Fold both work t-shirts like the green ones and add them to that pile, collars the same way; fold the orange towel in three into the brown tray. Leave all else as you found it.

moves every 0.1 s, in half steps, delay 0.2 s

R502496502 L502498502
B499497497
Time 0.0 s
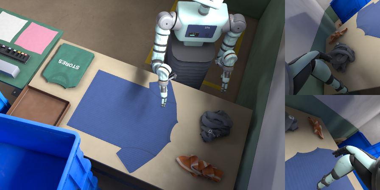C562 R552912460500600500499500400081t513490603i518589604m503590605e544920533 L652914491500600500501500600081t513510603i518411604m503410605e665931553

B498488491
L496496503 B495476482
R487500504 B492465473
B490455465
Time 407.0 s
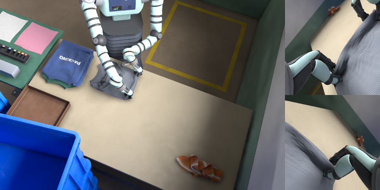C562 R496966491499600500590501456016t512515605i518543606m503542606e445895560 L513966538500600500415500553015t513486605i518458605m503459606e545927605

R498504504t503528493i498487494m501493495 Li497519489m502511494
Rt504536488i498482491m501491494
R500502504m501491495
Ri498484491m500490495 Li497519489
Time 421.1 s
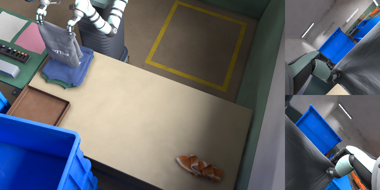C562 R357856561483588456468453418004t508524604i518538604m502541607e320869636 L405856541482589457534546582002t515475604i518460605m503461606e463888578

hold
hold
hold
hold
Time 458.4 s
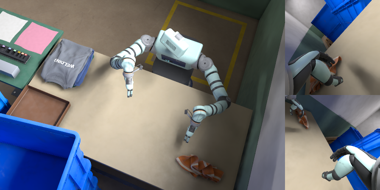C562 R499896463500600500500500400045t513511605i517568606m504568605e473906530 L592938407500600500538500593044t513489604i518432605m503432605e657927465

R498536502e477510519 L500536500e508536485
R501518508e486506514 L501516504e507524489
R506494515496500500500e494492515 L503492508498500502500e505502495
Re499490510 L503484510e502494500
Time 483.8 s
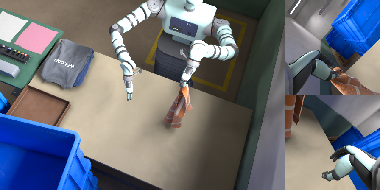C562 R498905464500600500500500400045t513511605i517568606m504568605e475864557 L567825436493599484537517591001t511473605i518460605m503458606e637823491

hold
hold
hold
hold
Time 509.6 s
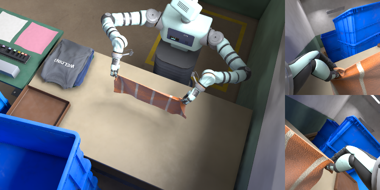C562 R476880482501598481462483409000t512534605i519542605m502540604e460864578 L577880441448585502529515594001t510473605i518460605m503458606e673871486

R508506469 L512506467
R510508467 L512508465
R508510465 L510512465
R506516465 L510516465
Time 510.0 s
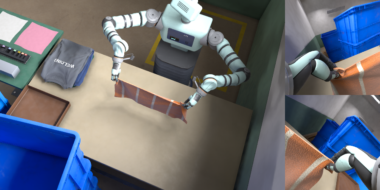C562 R478882474502598481461483409000t512534605i519542605m502540604e463866570 L579882433448585503529515594001t511473605i518460605m503458606e672874486

R504522468 L508520467
R503526472 L505526472
R501530478 L501530476500498502500
R496538481 L498538482
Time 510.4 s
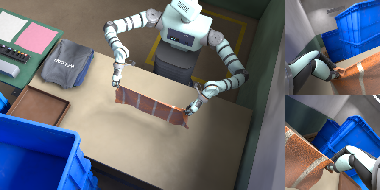C562 R479887466501598481461483409000t512535605i519542605m502540604e466869563 L581887425448585503529515594001t511473605i518460605m503458606e670877485

R494548487 L496548487
R497554494 L497554494
R500552500 L500554500
R506546517 L506546517
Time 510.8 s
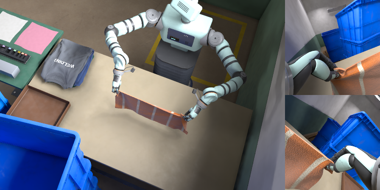C562 R479895462501598481461483409000t512535605i519542605m502540604e466873561 L580895421447585503529515595001t511473605i518460605m503458606e669881484

R514540536 L514538536
R518534549 L518534549
R522534553 L522532553
R522536551500500500500 L522534551
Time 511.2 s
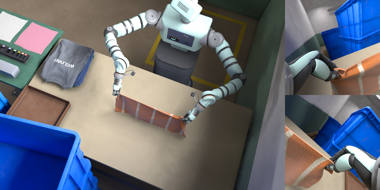C562 R480906464501598480461482410000t512535605i519542605m502540604e464879565 L581907424447585502528515595001t510473605i518460605m503458606e673887486

R518536547498500502500 L518536547498500500500
R517536544496500501500e488510535 L517538544496498501500
R517538544496500501500 L519538545
R519536545496500501500 L519534545498498502500
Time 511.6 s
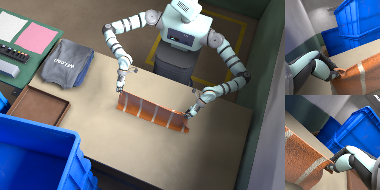C562 R484915475500598479461481410000t512535605i519542605m502540604e461882573 L586915434447585501528516595001t511473605i518460605m503458606e681890491

R519534545496500501500 L519534545496498501500
R519534545496500501500 L518536547496498501500
R517536544496502501500 L518536547496498501500
R519536545496502501500 L518534547496498501500
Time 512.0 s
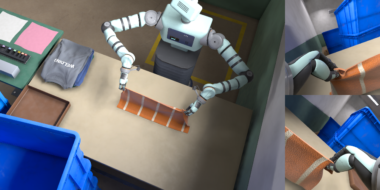C562 R488924485499597475462477411000t512535605i519542605m502540604e459885581 L590924444446584497526520595001t511473605i518460605m503458606e688894497

R518534547496500501500 L517534544496498501500
R518534547496500501500 L519534545496496500500
R518534547 L518532547
R518534547496500501500 L518534549498498502500
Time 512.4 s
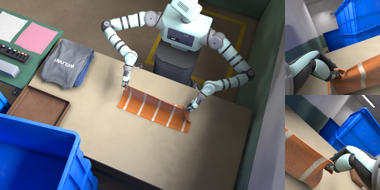C562 R492932494498596472461473412000t512534605i519542605m502540604e458889588 L593932454445583494524523594001t511473605i518460605m503458606e694900504

R518532547496500501500 L518532547496498503500
R520532547496500501500e501518524 L520532547496498501500
R520532547496502501500e501518524 L520532547496498501500
R518532547496502501500 L518534549496498501500
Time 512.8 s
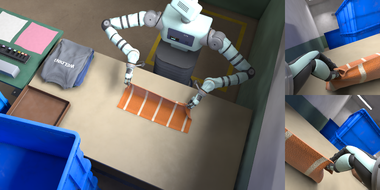C562 R496940504496595469462470413000t512534605i519542605m502540604e458894594 L597940464444582490522526594001t511473605i518460605m503458606e698907512

R518532547496500501500 L518532547496498501500
R519532545 L519530545498498500500
R517530542 L517528542
R515528540500500502500 L515528538
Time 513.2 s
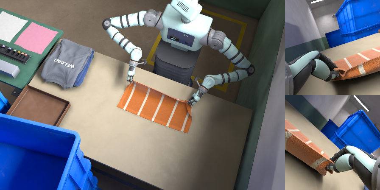C562 R500948514495594465462466414000t512535605i519542605m502540604e459899601 L602948474443581487520529594001t511473605i518460605m503458607e702913523

R514524536 L516526536
R512522534 L516522534
R512522532 L514520530
R511518528e504508513 L513518528
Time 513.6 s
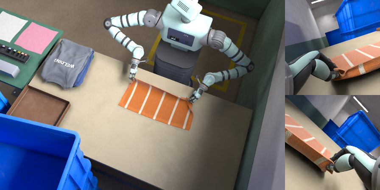C562 R504954523494593465462465414000t512535605i519542605m502540604e460903606 L605954482444581486519529594001t511473605i518460605m503458607e705917532

R509516525e503504510 L511516526
R507514523 L509514521
R507512521 L510512517e506502519
R506508517 L508508515e504500515
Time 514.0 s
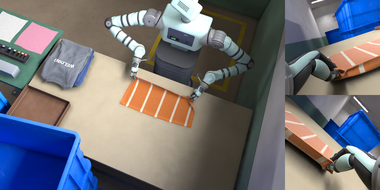C562 R506959529494593465462465414000t512535605i519542605m502540604e461906610 L608959488443581486519529594001t511473605i518460605m503458607e706919540

R504506513 L506506513e503500512
R503502508 L503502508e501502508
Le500502502
hold
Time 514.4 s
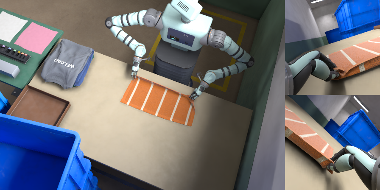C562 R507962532494593465462466414000t512535605i519542605m502540604e462907612 L609962492444581486519529594001t511473605i518460605m503458607e707919543

hold
hold
hold
B499500500
L502498502 B491500501
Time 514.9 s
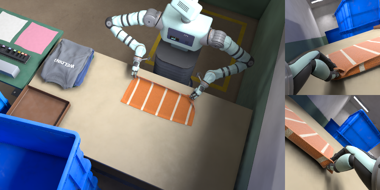C562 R507962533494593465462466414000t512535605i519542605m502540604e462907612 L609962492444581486519529594001t511473605i518460605m503458607e707919544

B479500502
B473500503
B479500502
hold
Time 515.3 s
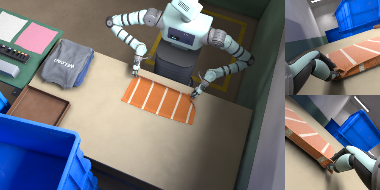C562 R509962537495594465462466414000t512535605i519542605m502540604e464907616 L612962497444582487519529594001t511473605i518460605m503458607e709919548

hold
hold
L497500492500500500500
hold
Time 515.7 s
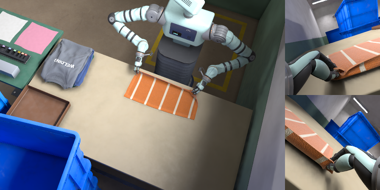C562 R511962541495593465462465414000t512535605i519542605m502540604e466907620 L614962501444581486519529594001t511473605i518460605m503458607e711919553

hold
L503496506
hold
hold
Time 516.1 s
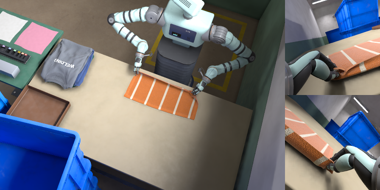C562 R511961541495593465463465414000t512535605i519542605m502540604e465907620 L614961501443581486519530594001t511473605i518460605m503458607e711919554

hold
hold
hold
hold
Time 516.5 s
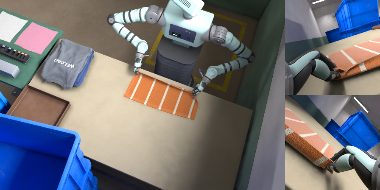C562 R511962541495594465462466414000t512535605i519542605m502540604e466907620 L614962501443581486519529594001t511473605i518460605m503458607e711919554

hold
hold
Rt504529486i497480490m502494497 Lt505470487i497518490m501511493
R500496502t502513494i498494497m501504500 Lt504484494i499504497m500500497
Rt501490500i500513501m500518502 L502496502t502503499i500483502m500487499
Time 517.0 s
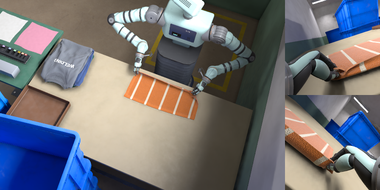C562 R511962541495594465462466414000t512535605i519542605m502540604e465907620 L614962501443581486519529594001t511473605i518460605m503458607e711919554

Rt501479500i500522501m500521501 Lt502513500i500475501m500479499
Rt502475500i499523499m501524501 Lt502517500i500479500m500482499
Ri499518497m502519499 Li500485498m500486499
Rt500493499i498512496m503513498 Lt500506500i500495499m500494500
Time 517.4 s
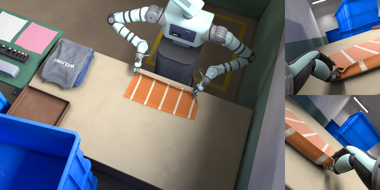C562 R511962541495593465462466414011t512529604i519553607m502552605e465907620 L614962501443581486519529594015t512475604i518447606m503447605e711919554

Rm502509499 Lt500501500
Rt500501500m502505500
Ri498499500m502502501
Ri498497501m502499502
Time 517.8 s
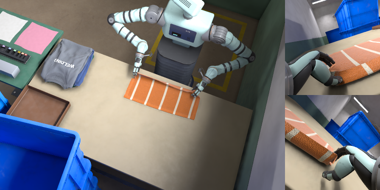C562 R511962541495593465462466414047t513512604i518572603m504571603e465907620 L614962501443581486519529594041t513488604i518434605m503434605e711919554

Ri498495501m501498502
Ri498494501m501497502
Ri498494501m501497502
Ri498494500m501498501
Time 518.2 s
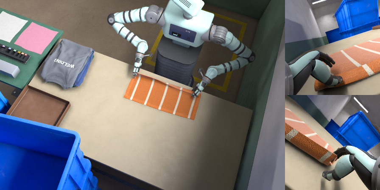C562 R511962541495593465462466414046t513513604i518571604m504570604e465907620 L614962501443581486519529594040t513487604i518434605m503434605e711919554

Ri498494500m501499501
R500496502m501500501
R500494502 L502494500
R498494502i498496500 L504492500
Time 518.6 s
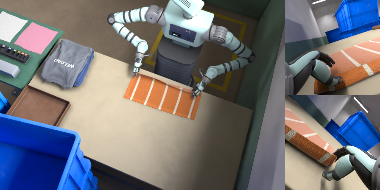C562 R511962541495593465462466414041t513513604i518567605m503565605e465907620 L614962501443581486519529594040t513487604i518434605m503434605e711919554

R498494502
R498492502 L502494500
R498492504 L504492500
Rm502503500e503502510
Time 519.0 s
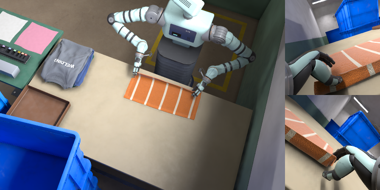C562 R511961541495594465462466414039t513513604i518565606m503564606e465906620 L614961501443581486519529594040t513487604i518434605m503434605e712918554

R500494502e509516523 L504494500
R498494502i498497499m502504500e514522532
R498494504e511518526 L502494502
R498496504e508510515
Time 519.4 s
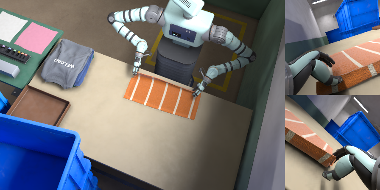C562 R510960541495594465462466414039t513513604i518565606m503564605e466907623 L615960500443581486519529594040t513487604i518434605m503434605e712917553

Rm502504500e503506506
R500496500
L502498500
Rm502504500
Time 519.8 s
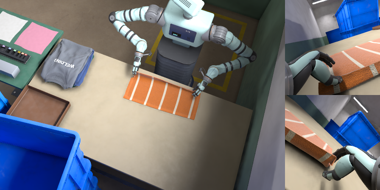C562 R510960541495593465462466414040t513513604i518566605m504565605e468910627 L615960500443581486519529594040t513487604i518434605m503434605e713917553

hold
hold
hold
Rm501504501
Ri497495500
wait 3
Ri498494499m502504500
hold
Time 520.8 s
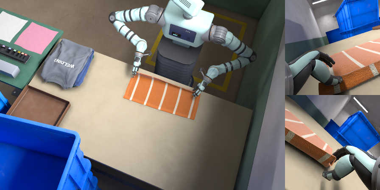C562 R510960541495593465462466414040t513513604i517566606m503565605e468910627 L615960500443581486519529594040t513487604i518434605m503434605e713917553

hold
Ri498494499 B493500500
Rm503505501 B480501499
B471501498
B473501498
B484501499
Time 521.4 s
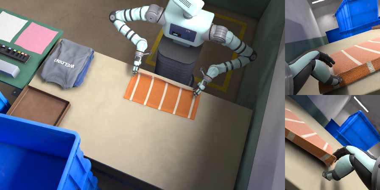C562 R511960545495594465462466414040t513513604i517566605m503565605e469910630 L617960504444581486519529594040t513487604i518434605m503434605e714917557

Ri498493499
hold
hold
hold
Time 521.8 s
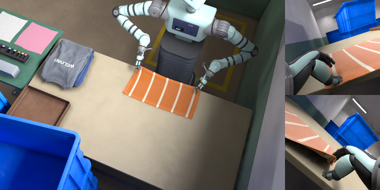C562 R515959553494593464462465414040t513513604i518566605m503565605e473910638 L620959512443581486519530593040t513487604i518434605m503434605e717917563

hold
Rm502506501
hold
hold
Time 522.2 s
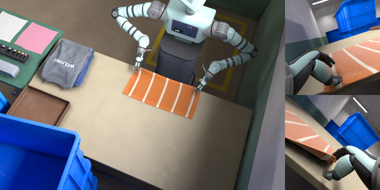C562 R514960552494593465462465414040t513513604i518566605m504565605e472910638 L619960511443581486519530594040t513487604i518434605m503434605e717917563

L498498498
hold
hold
Ri498492499
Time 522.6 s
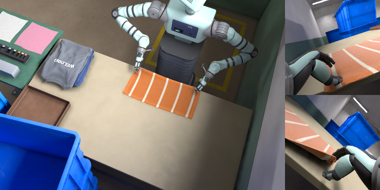C562 R514960552495594465462466414040t513513604i518566605m504565605e472910638 L619960510443581486519529594040t513487604i518434605m503434605e717917563

R502488502e522524531 L502488502e495512526
R502472500e553540563 L502472500e485520555
R500456504m502507501e570536571 L502456502498500500500e480512564
R499448506e579530562 L501448504e477502556
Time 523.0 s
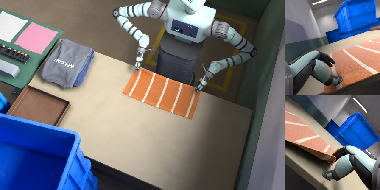C562 R514958552495594465462466414040t513513604i518566605m504565605e474912640 L619958510443581486519529594040t513487604i518434605m503434605e717918565

R500450504e582530550 L501450504e476498545
R500456500e584528539 L500458500e475496539
R500470498e585522531 L500470498e473494537
R498486500e582522522 L500486500502500500500e476500533
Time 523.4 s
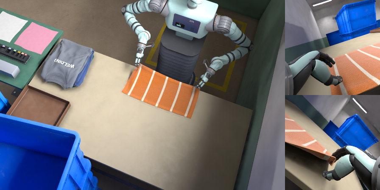C562 R514947552495593465462466414040t513513604i518566605m504565605e490919654 L619947511443581485519530593040t513487604i518434605m503434605e712919577

R500496502e553520513 L500496500e483506520
hold
R500498498m502508501
hold
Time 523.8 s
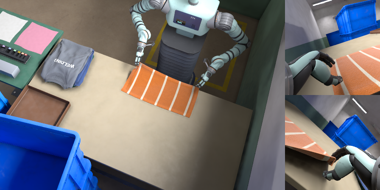C562 R514945552495593465462466414040t513513604i518566605m504565605e506923659 L619945511443581486519529594040t513487604i518434605m503434605e707919583

R500496500
hold
hold
hold
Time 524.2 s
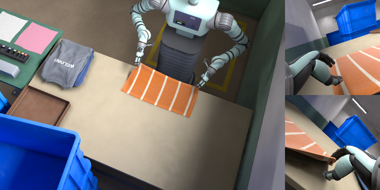C562 R514945552495593465462465414040t513513604i518566605m504565605e506924659 L619945510443581486519529594040t513487604i518434605m503434605e707919583

hold
Ri500501500m500500499
Rt500495501i499506501m500492496
Rt499487501i497514501m500481485
Rt500481500i496520499m502473470
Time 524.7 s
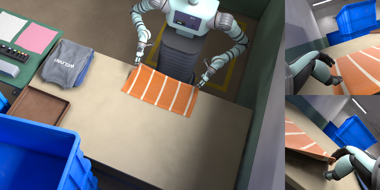C562 R514945552494593465462465414040t513513604i518566605m503565605e506924659 L619945510443581486519529594040t513487604i518434605m503434605e707919583

Rt500481498i496517497m502479466
Rm502490473
Ri498505499
Rm500499494
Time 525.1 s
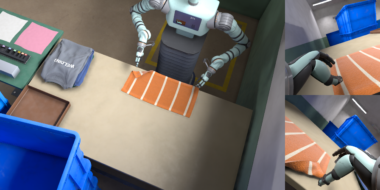C562 R514945552494593465462465414058t513492604i514587604m505537569e506924659 L619945511443581486519529594040t513487604i518434605m503434605e707919583

hold
hold
Rm500500499
hold
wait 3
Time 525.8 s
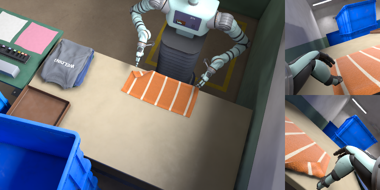C562 R514945552494593465462465414061t513489603i513589604m505536562e506924659 L619945511443581486519529594040t513487604i518434605m503434605e707919583

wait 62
Ri501500500m500500505
Ri503500500m499507523
Ri504500500m498529539
Ri504500500m498550536
Rm499546520
Rm500526504
